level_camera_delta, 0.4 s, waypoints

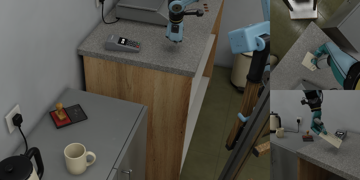R 221 848 1508, 23 59 77, -16 81 -57, 0, tips 16 40 123, 21 53 124, 4 50 124, -12 48 121, -28 50 109. Camera 1103, 1 61 79, 100 -1 0

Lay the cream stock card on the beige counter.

R535538574502524500500t499509497i500495498m500496498r500500500l500500500
